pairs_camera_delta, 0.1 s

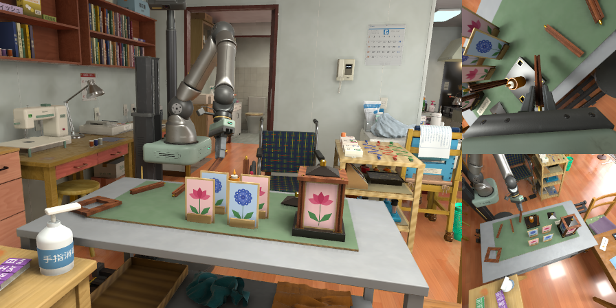R -40 4 1263, -6 98 -20, -52 14 84, 15. Base. Camera 395, 2 -98 -20

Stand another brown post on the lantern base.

position x=+21 y=-11 z=-2 rotation rx=+3.6 ry=+6.3 rz=-5.4 grip=-15 | base forward=+0 left=+0 turn_left=+0.0
